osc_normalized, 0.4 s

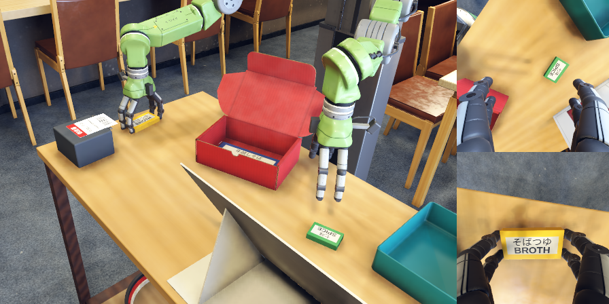R 626 -239 15, 0 0 -100, -98 -18 0, 98, tips 19 -58 147, 18 56 147, -18 55 147, -18 -57 147. L 533 374 127, 0 0 -100, 70 71 0, 126, tips 19 74 146, 18 -74 147, -18 -74 147, -18 74 147. Base. Camera 1193 782 672, -56 -61 -56, -75 66 4

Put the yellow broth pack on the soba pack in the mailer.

[-0.002, -0.003, 0.075, 0.000, 0.000, 0.000, -0.27, 0.000, 0.044, 0.005, 0.000, -0.074, -0.004, 0.000, -0.071, -0.003, 0.000, 0.072, -0.005, 0.000, 0.000, 0.000, 0.000, 0.000, 0.000, -1.00, 0.000, 0.000, 0.000, 0.000, 0.000, 0.000, 0.000, 0.000, 0.000, 0.000, 0.000, 0.000, 0.000, 0.000, 0.000]
